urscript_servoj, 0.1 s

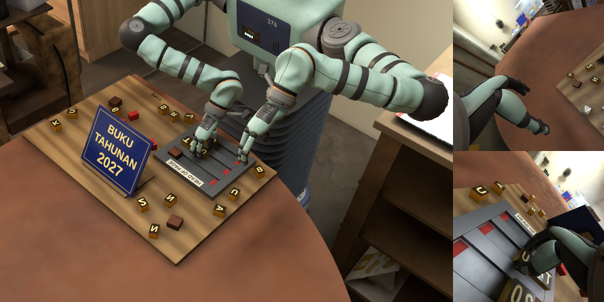R joints 89 21 -95 116 74 -114 159, 386 38 787, 1 0 -100, 100 -1 1, 27, tips 13 18 105, 17 58 106, 4 58 105. L joints 80 87 -48 123 105 -96 89, 498 269 1045, 0 0 -100, -100 -4 0, 73, tips 13 4 105, 18 -81 106, 3 -82 105. Torso joints 192. Base. Camera 1137 648 1771, -58 -41 -71, -64 76 9
servoj([1.5520, 0.3747, -1.6642, 2.0305, 1.2921, -1.9842, 2.7689]) # right
rq_move(169) # right
set_thumb([0.013, 0.018, 0.105]) # right
set_index([0.017, 0.058, 0.106]) # right
set_middle([0.004, 0.058, 0.105]) # right
servoj([1.4049, 1.5228, -0.8311, 2.1457, 1.8249, -1.6810, 1.5577]) # left
rq_move(25) # left
set_thumb([0.013, 0.004, 0.105]) # left
set_index([0.018, -0.081, 0.106]) # left
set_middle([0.003, -0.082, 0.105]) # left
set_torso([0.192])
set_base([0.000, 0.000, 0.0000])

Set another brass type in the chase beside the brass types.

servoj([1.5528, 0.3762, -1.6638, 2.0331, 1.2946, -1.9852, 2.7701]) # right
rq_move(162) # right
set_index([0.017, 0.061, 0.105]) # right
set_middle([0.004, 0.061, 0.105]) # right
servoj([1.3806, 1.3617, -0.9272, 2.1031, 1.6469, -1.7223, 1.7316]) # left
rq_move(87) # left
set_thumb([0.013, -0.009, 0.104]) # left
set_index([0.018, -0.070, 0.105]) # left
set_middle([0.003, -0.071, 0.105]) # left
